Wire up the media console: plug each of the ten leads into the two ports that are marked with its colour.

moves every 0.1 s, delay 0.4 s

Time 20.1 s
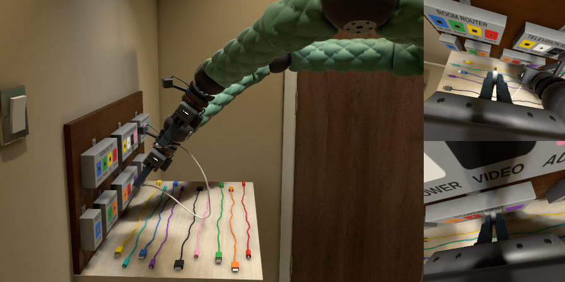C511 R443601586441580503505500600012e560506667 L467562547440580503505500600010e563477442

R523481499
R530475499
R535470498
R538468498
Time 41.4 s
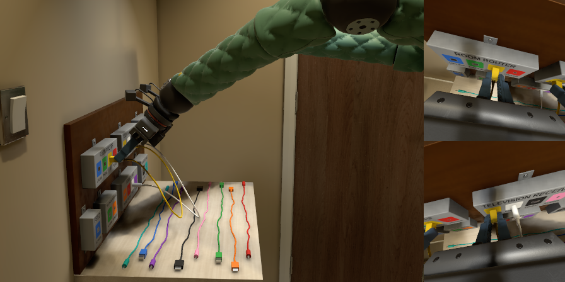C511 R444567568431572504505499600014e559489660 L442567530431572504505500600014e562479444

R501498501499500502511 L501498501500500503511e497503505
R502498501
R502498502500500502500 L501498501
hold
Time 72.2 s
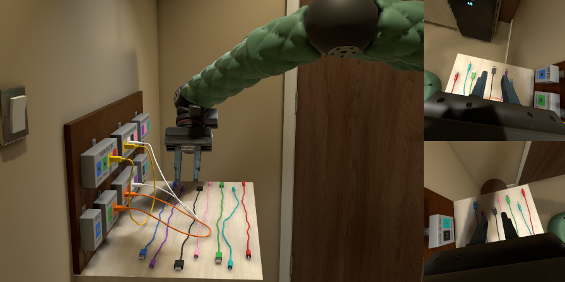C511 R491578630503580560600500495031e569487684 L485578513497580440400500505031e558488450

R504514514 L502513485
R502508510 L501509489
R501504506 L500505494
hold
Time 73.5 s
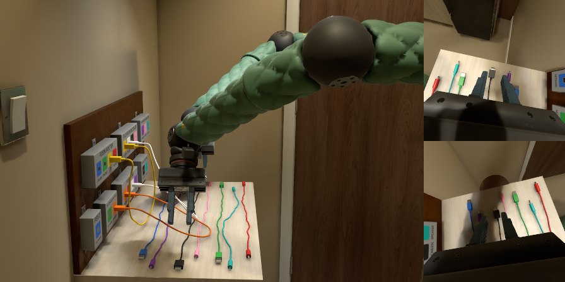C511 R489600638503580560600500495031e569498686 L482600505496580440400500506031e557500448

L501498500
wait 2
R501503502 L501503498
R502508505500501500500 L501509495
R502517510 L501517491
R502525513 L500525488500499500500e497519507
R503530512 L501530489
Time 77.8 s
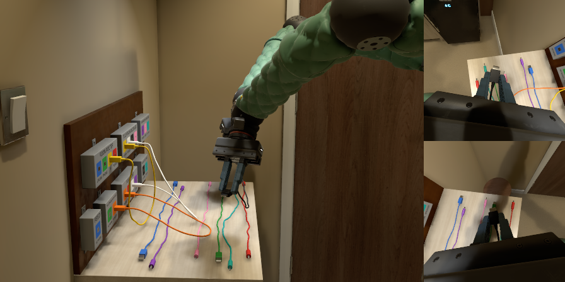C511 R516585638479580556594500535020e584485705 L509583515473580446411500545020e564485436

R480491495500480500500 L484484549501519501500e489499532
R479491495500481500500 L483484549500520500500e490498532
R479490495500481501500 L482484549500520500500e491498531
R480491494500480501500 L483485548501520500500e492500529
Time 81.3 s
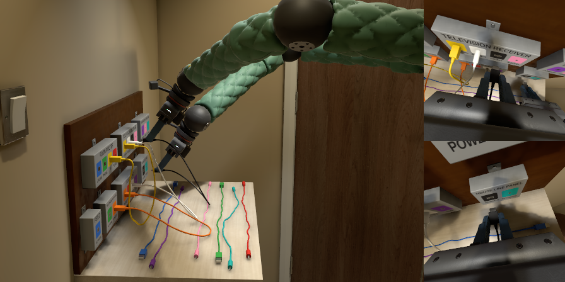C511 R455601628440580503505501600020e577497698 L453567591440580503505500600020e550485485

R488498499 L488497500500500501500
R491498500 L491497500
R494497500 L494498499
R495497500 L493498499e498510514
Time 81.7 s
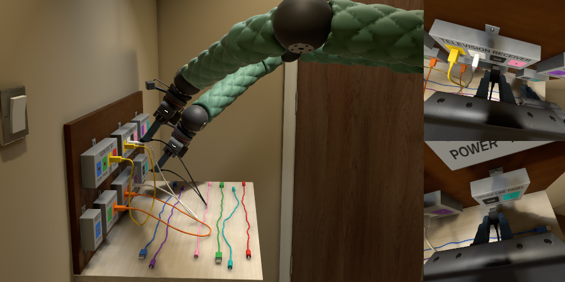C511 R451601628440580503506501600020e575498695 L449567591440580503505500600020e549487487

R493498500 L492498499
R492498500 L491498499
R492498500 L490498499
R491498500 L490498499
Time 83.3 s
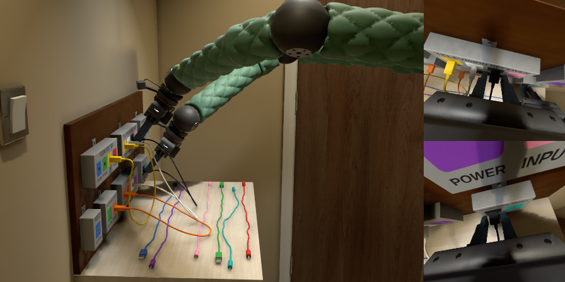C511 R446601629440580503505500600031e573499693 L444567591440580503505500600031e549488489

R524480498 L512492498
R533474497e509486511 L515491498
R537468497 L518489498
R540466497 L519488498e501496500
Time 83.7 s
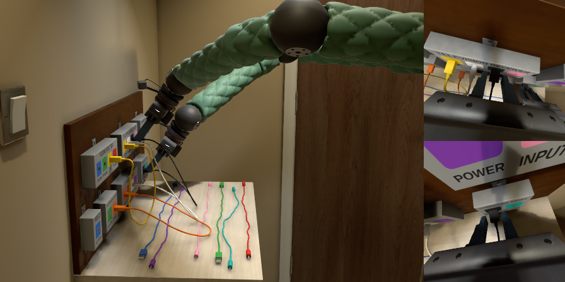C511 R449599628439579503505500600031e575497695 L446567591440580503505500600031e549487488

R541467497 L519489498
R540467497501501499500 L519489496500499500500
R538469499501506499500 L519491488500494500500
R532474502500511499500 L518494479500489500500
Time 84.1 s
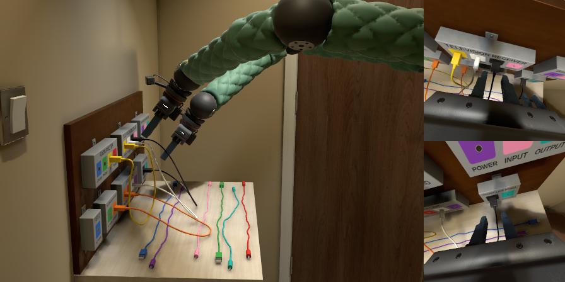C511 R464586628439579503505501600031e583488705 L453563591440580503505500600031e550483484

R521482504500515499500 L515498472500485500500e501499496
R511490506500518499497e491497489 L511500468500482500497e500500498
R504495506500519500500e486499485 L508502467500481499500e499504500
R502496506500519500500 L507504467500481499500e499506499
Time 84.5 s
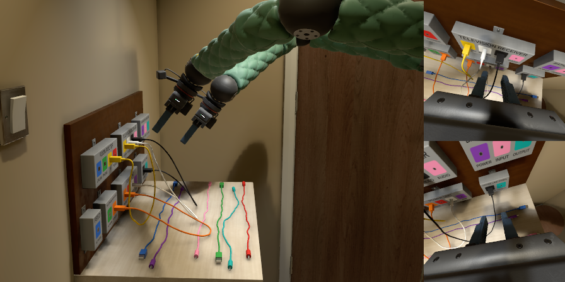C511 R480574628440580508514500599031e591482712 L461559586439580498497500600031e552479479

R502497506500519500500 L508503467500481500500e499506499
R502496507501519500500 L509502468500481500500e499506499
R503496507501519500500 L509502467500481500500e498508499
R503496506500519500500 L508502467500481500500e498509499
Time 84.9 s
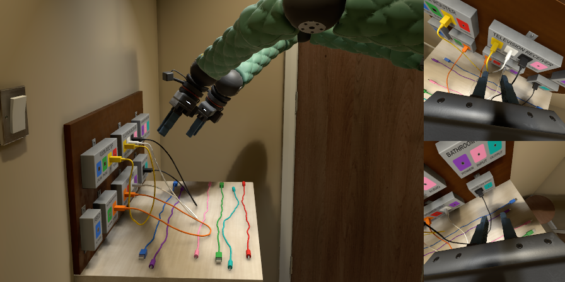C511 R482571631445580524540501592028e588479709 L464561573443580482470500595028e553477475

R502497507500519500500 L508503467500481500500e498509499
R502497507500520500497 L508503466499480500497
R502497506500519500500 L507502468499481500500
R502497507501519500500 L508503468500481500500
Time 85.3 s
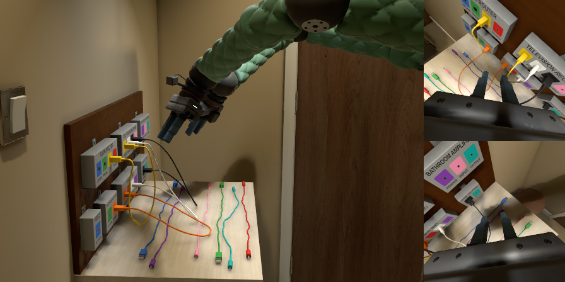C511 R483570634454580538564500577028e584479704 L468562559450580467444499583028e554476472

R502497506501519500500 L509503468500481500500e499510496
R503497505500519500500 L509503467500481500500e499509497
R503497506500519500500 L508502467500481500500e499510496
R503498507500519500500 L508504467500481500500
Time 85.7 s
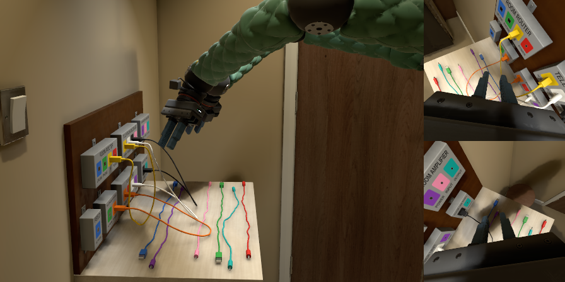C511 R483570638467580550584500555025e581480699 L471564545462580453423500563025e554478467

R501500506500519500500 L507506467500481500500
R499503506500519500497 L505510467500481500497
R496510506501519500500 L502516467500481500500e496522499
R493518506501518500500 L498524469500482500500e495524503
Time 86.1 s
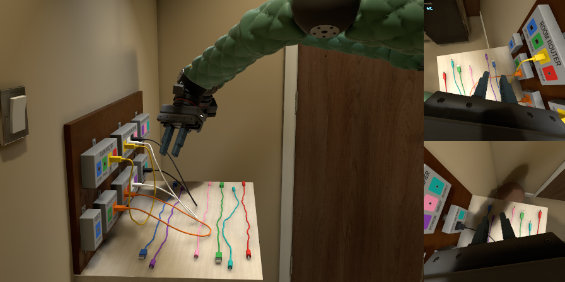C511 R484570640481580557595500532025e578481696 L473566533474580445409500542025e555479464

R487530504500512500500 L490533477500487500500e493530510
R483539503500506500500 L485541484500493500500e490535518
R484541502500502500500 L484542489
R487537501 L486537489
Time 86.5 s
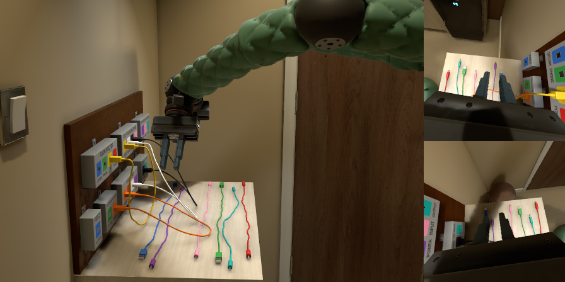C511 R482573643498580560600500504022e574485691 L475572519491580440401500515022e555484458

R493527499 L493528486
R499519499 L498520483
R501511499 L500512485
R502508499 L501508489
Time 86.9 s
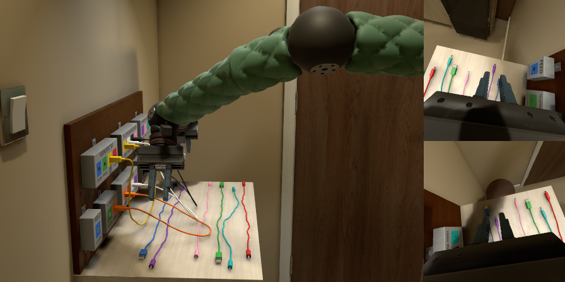C511 R475590645504580560600499495022e568495684 L468590512497580440400500505022e553495461

R501504499 L501504493
Le496509511
hold
hold
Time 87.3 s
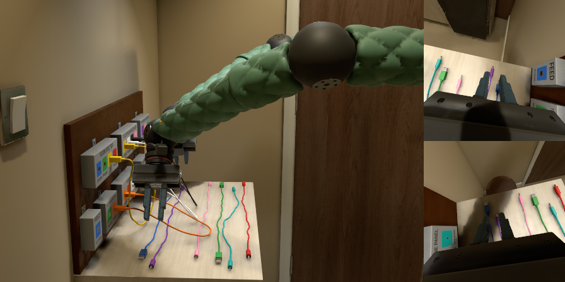C511 R474599644503580560600500495022e566502681 L467599506496580440400500506022e553502458

L501498500
hold
R501499500 L501499499
R501503500 L501503497
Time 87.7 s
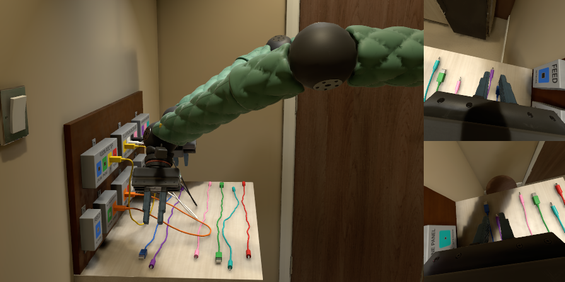C511 R474600644503580560600500495022e566502681 L466600505496580440400500506022e554502458

R501508500 L501508495
R502517500e493517487 L501517490
R502525501e493519485 L501525487500499500500
R501529501 L501530488
R501529500 L501530492e496527514
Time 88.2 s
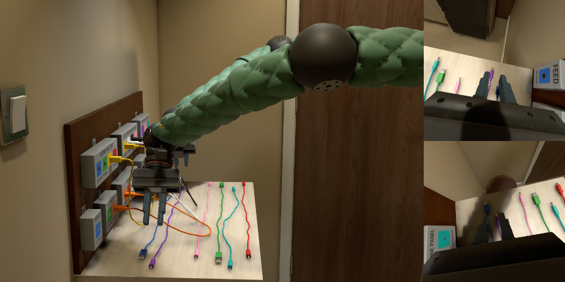C511 R474601645503580560600500495022e566503681 L466601505496580440400500506022e554502458

R502526500 L501526496e496523516
R502521500 L501521499
R502514500 L502515500
R501509500 L501508500
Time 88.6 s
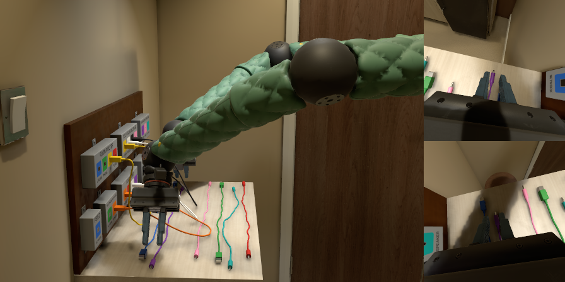C511 R474612645503580560600500495022e565508679 L466613500497580440400500505022e554508458

hold
L501500500
R501499500500500500478 L501499500500500500478
hold
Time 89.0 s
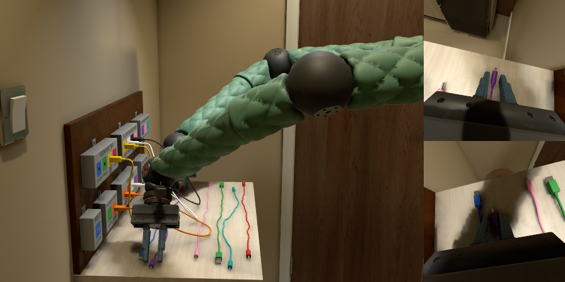C511 R474622645503580560600500495022e564514676 L466622499497580440400500505022e553514460

hold
hold
hold
hold
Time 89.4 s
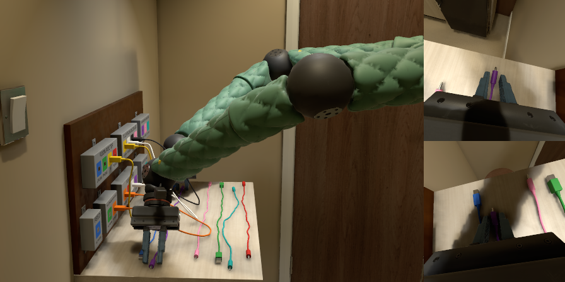C511 R474622645503580560600500495011e564514676 L466622499497580440400500505022e553515460

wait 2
R501495500 L502495505
R501490499 L502490512
R501482499 L502483521
R501474499 L503475526e494497523
R502467498 L503466522e496489518
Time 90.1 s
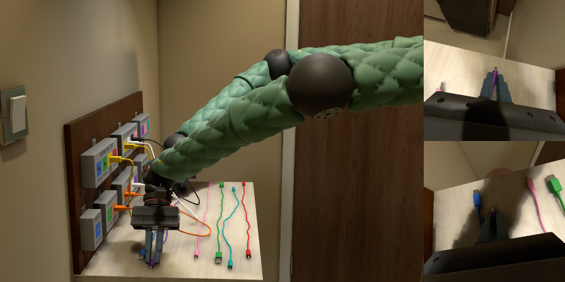C511 R474622645503580560600500495010e564514676 L466622500497580440400500505010e553515460

R502463497 L502459515
R502459497 L503456509
R504459497 L506454505500501500500e500482502
R515462496500498500500 L516458499500502500500e502480494
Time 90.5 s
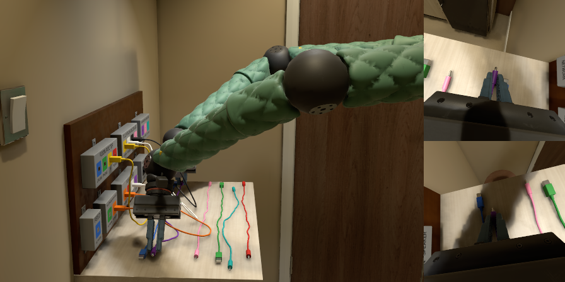C511 R474616645503580560600500495010e564510678 L467616508497580440400500505010e552512464

R529467495500496500500 L528465495500503500500e506480484
R542477495500495500500 L541478490500505499500e509487475
R549486495500495500500 L548488486500506500500e511490471
R552494495501495499500 L551497483500506500500e512496470
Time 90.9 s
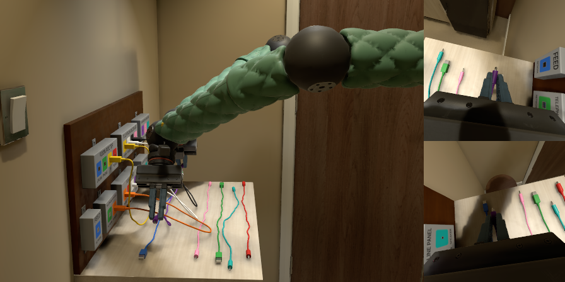C511 R475599644503580560600500495010e566501681 L468598513496580440400500506010e552501462

R552495495501494499500 L552499483500506499500e513498470
R551494495500493499500 L551499487500507499500e512497475
R550494495500491499500 L551498493500509499500e512496477
R537491496500488500500 L541496508500513499500e505497491
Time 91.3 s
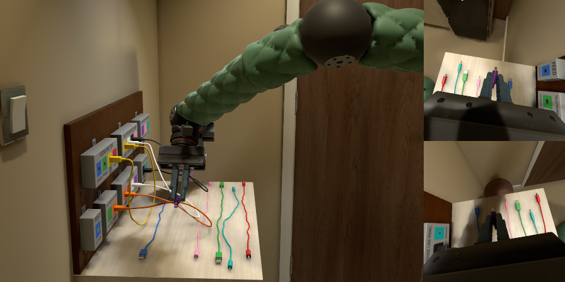C511 R490589642498580560600501503010e574492692 L483587510491580440401499513010e558491449

R521488497500484500500 L527494524500516500500e497496507
R504487498500483499500 L511492539500518500500e489496523
R490487500500482499500 L499492548500519500500e485498531
R483487500500482500500 L493492551500519500500e484498535
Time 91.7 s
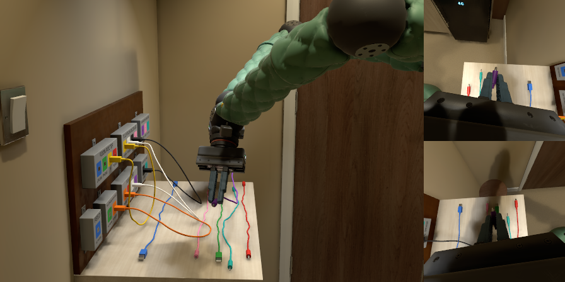C511 R514587640490580559599500516010e583487705 L507587505483580442404500527010e566486434

R481487500500483501500 L491491550500519500500e485499536
R481485499500482501500 L491490551500520500500e486499537
R483485498500482500500 L492490550500519500500e488499534
R483484498500482500500 L492490551501519500500e489499534
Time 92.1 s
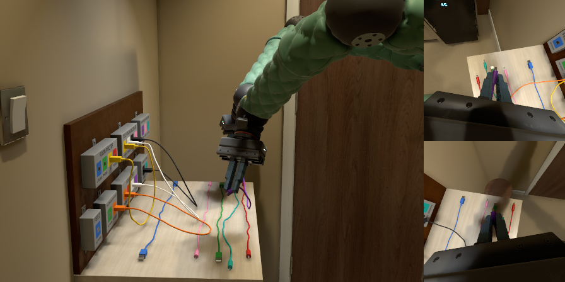C511 R515582639477580556592500538010e586484708 L511584520470580448413500549010e563483441

R481484498500482500500 L490489551501519500500e490500533
R481486498500483500500 L490490551501519500500e491501532
R481486498500483501500 L491492551501519500500e492501532
R481485498500482501500 L491491550500519501500
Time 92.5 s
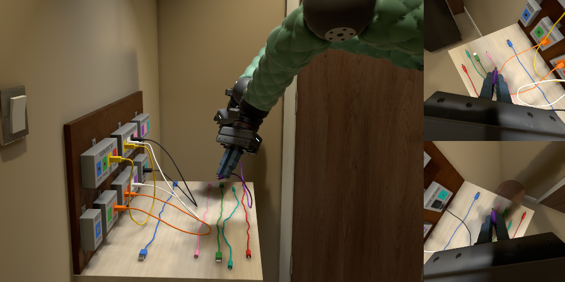C511 R506576639462580546577500564010e591479711 L506580545456580459433501574010e556480458

R482485498500482500500 L491491551500519501500
R481487497500482500500 L488495548501519500500e493508529
R477487495500482501500 L482501546501519500500e493510530
R473490492500482501500 L474509540501517500500e493517527
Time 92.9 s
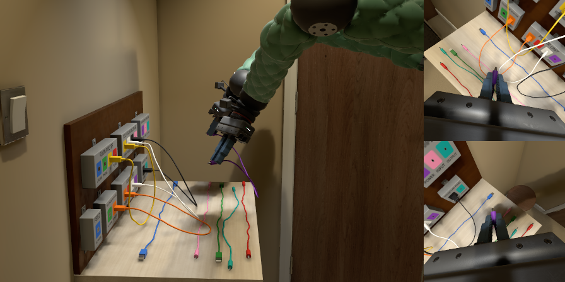C511 R497571639451580535557500582010e595477714 L501577568446580474457500590010e553478472

R471495490500484500500 L467519531500515500500e493526523
R470498489500487500500 L461527519500512500500e493532520
R472500488500489500500 L459532508501509501500e493536517
R475501488500491500500 L461534502501506501500e494537516
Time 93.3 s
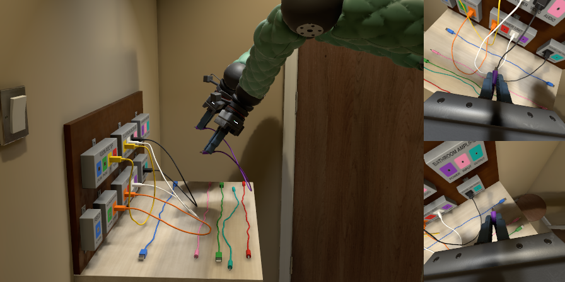C511 R489566638444580522536500593010e597476716 L496576587441580488480500598010e551479480

R476501488500492501500 L462533499501505501500e495536517
R476502491500494501500 L464528498501504500500e496535517
R476501493500495500500 L467521499500503500500e498529518
R476499496 L469512499
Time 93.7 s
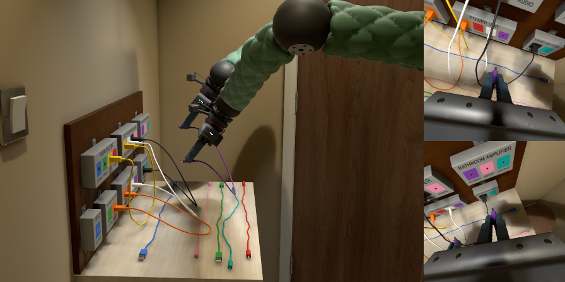C511 R474566633441580509515500599010e591477711 L477589597440580499499500600010e548492489

R477498499 L473504499500501501500
R482498500 L481499499
R487497499 L488498498
R494497498 L494497498
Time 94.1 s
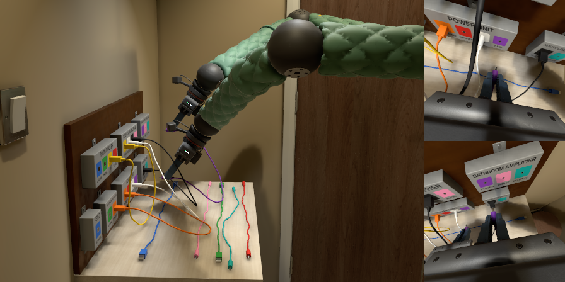C511 R463567630440580504506500600010e586479706 L461601598440580503505500600010e547501494

R499498499 L498498499
hold
hold
hold
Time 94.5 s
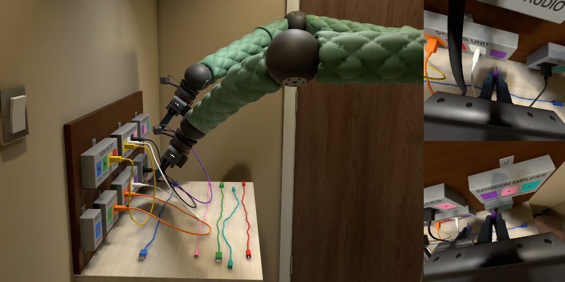C511 R455567630440580503506500600010e583480702 L453601597440580503506500600010e547504496

hold
R496499499 L496498498
R491499499 L491498498e499512514
R488499499 L488498499e500512516
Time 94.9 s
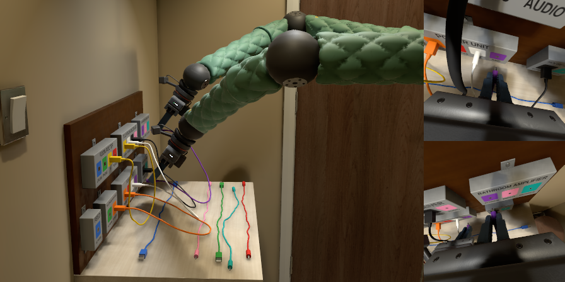C511 R455567630440580504506500600010e583480702 L453601598440580503506500600010e547504497

R487498500 L488498500e500513517
R490498499e488508486 L490498500
R493497499e490506488 L492497500
R494497499500499501500e490507489 L494497499
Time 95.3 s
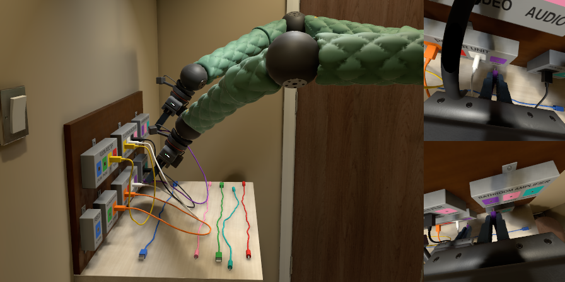C511 R451568630440580504506500600010e581480700 L449601597440580503506500600010e547504498

R493497500 L493497499
R493497500 L492497499
R491497500 L491498499
R491498500 L490499500
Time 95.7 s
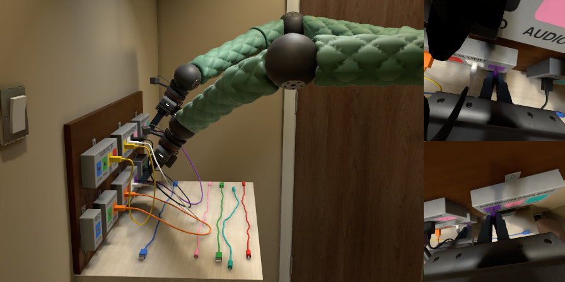C511 R448568630441580503506500600011e580481698 L446601598441580503506501600010e547505500

R492498500 L490499499
hold
L493499499
hold
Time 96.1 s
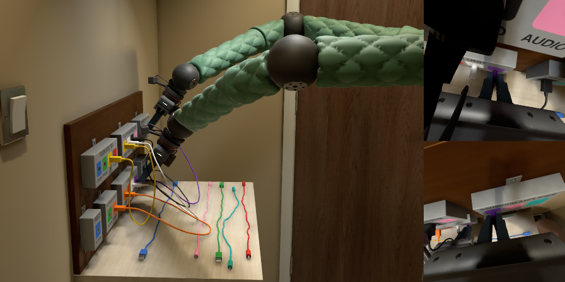C511 R446568630441581503505500600011e578481697 L445601598441581503505501600010e547506502

hold
R498498500 L497499499
R501498499500500502511 L501499499501500502511
R502498499
L501498498
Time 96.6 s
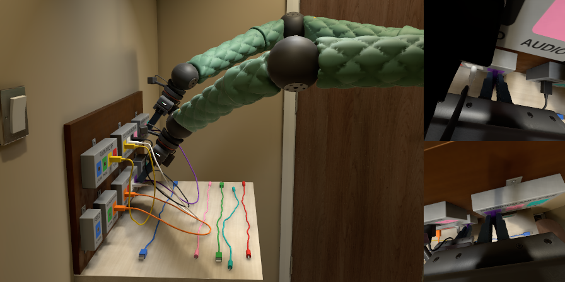C511 R446567630441581503505500600010e578481696 L444601598441581503505501600010e547507503

L501498498
R504495499 L504496499
R506495499 L508492499
R508494499 L514488498
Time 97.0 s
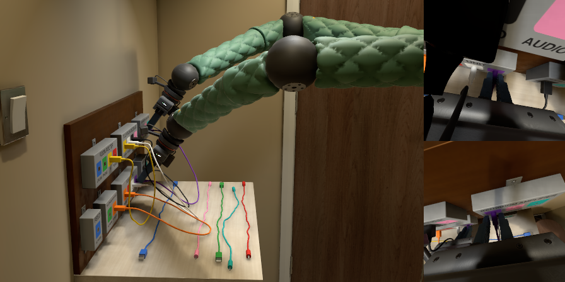C511 R446568630441580503505500600021e578481697 L444601598441580503505500600011e547507501

R511493498 L523481497
R515491498 L532474497e500484492
R518490498 L537469497e501479490
R519489498 L540467497e502479488
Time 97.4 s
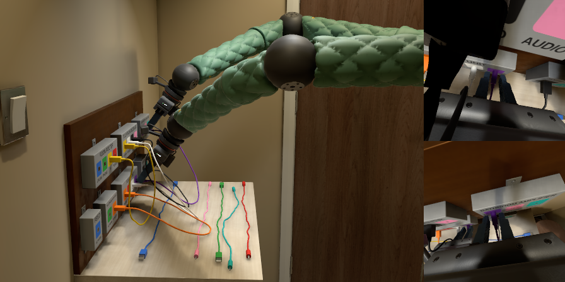C511 R447567630440580503505500600021e580480698 L446600598440580503506500600021e547504499

R519488498 L540467497e503480487
R519489498500501500500 L539467495e503481488
R519492499500504500500 L537470488500496500500e504482487
R519493500500508500500 L532472480500492500500
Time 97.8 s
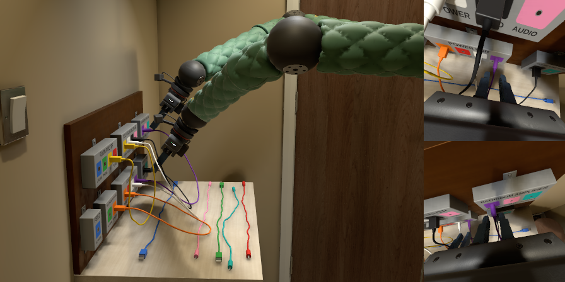C511 R453564630440580503505500600021e584478702 L459589597440580504506500600021e548492490

R517496502500513500500 L521480471499488499500
R514499503501517500500 L510488464500484499500e502497489
R511502503501519499500 L502494461500483499500e501501491
R510503504500519499500 L499496461500483500500e501503491
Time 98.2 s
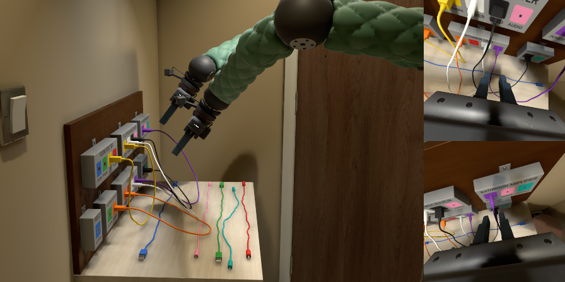C511 R460561630440580504508501600021e586476705 L474577595439579502503500600021e550483484

R511503504500519500500e487502485 L499498462500483500500e500506493
R512502505500519500500e487502484 L500497462500483500500e500505492
R511501504500518500500e486503484 L500496462500483500500e501505491
R511503504500518500503 L500497462500483500503e500506493
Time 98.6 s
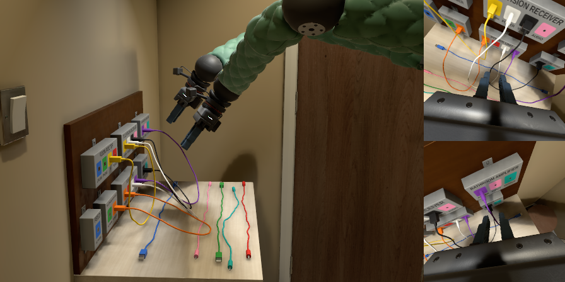C511 R466560632443580518531500595021e586474704 L479571581441580490482500598021e552478476

R511503504501519500500 L500497462500483500500
R511503504501519500500 L500497462499483500500
R511503504500519500500 L499497461499483500500e500508493
R511502504500518500500 L499497463500483500500e501506492
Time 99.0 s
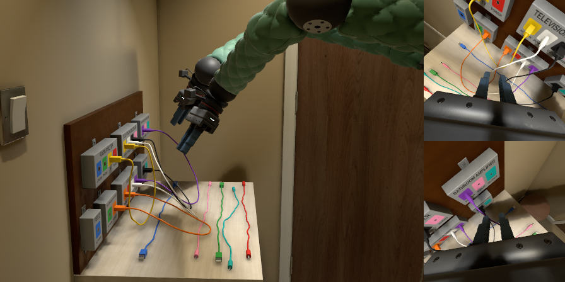C511 R471562634451580535559501581021e582473699 L479571562446580473455499589021e554477468

R511502504500518500500 L500496463500483500500e501506491
R511502504500519500500 L500496462500484500500e501507491
R511503504500519500500 L499497462500484500500e501508491
R510504503500518499500 L499499463500483500500e500511493
